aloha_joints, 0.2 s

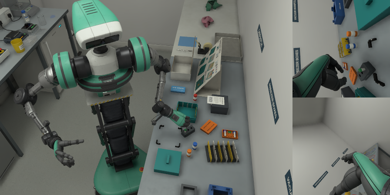R joints -28 55 6 123 38 19 95, 433 -221 392, 42 90 14, 86 -44 26, 96, tips 15 -12 123, 21 106 124, 4 106 125, -13 107 122, -28 104 102. L joints -35 35 -7 130 -35 -87 30, 254 410 120, -22 71 -67, -95 -30 -1, 5, tips 15 -32 124, 16 -62 125, 7 -43 74, -10 -40 66, -22 -39 60. Torso joints 443. Base. Camera 1136 -78 1329, -69 19 -70, 30 95 -4
[-0.604, 0.606, -0.125, 2.266, -0.608, -1.522, 0.525, 0.06, 0.015, -0.032, 0.124, 0.016, -0.062, 0.125, 0.007, -0.043, 0.074, -0.010, -0.040, 0.066, -0.022, -0.039, 0.060, -0.488, 0.963, 0.097, 2.155, 0.661, 0.332, 1.666, 1.00, 0.015, -0.012, 0.123, 0.021, 0.106, 0.124, 0.004, 0.106, 0.125, -0.013, 0.107, 0.122, -0.028, 0.104, 0.102, 0.443, 0.000, 0.000, 0.000]

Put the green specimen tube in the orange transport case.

[-0.592, 0.590, -0.150, 2.203, -0.630, -1.485, 0.562, 0.09, 0.015, -0.028, 0.124, 0.016, -0.066, 0.125, 0.007, -0.043, 0.074, -0.010, -0.040, 0.066, -0.021, -0.039, 0.060, -0.488, 0.963, 0.097, 2.155, 0.661, 0.332, 1.666, 1.00, 0.015, -0.012, 0.123, 0.021, 0.106, 0.124, 0.004, 0.106, 0.125, -0.013, 0.107, 0.122, -0.028, 0.104, 0.102, 0.443, 0.000, 0.000, 0.000]
